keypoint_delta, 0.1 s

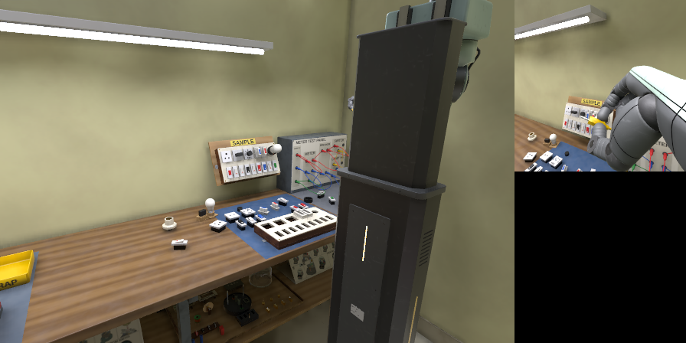R 428 74 1284, -73 63 -28, -62 -41 67, 0, tips 23 42 129, 25 66 132, 8 54 78, -13 51 69. Base. Camera 551, 0 26 96, 100 0 0

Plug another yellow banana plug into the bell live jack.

R498499499504503497498499503t501504498i500497499m500500500r500500500 B504500501
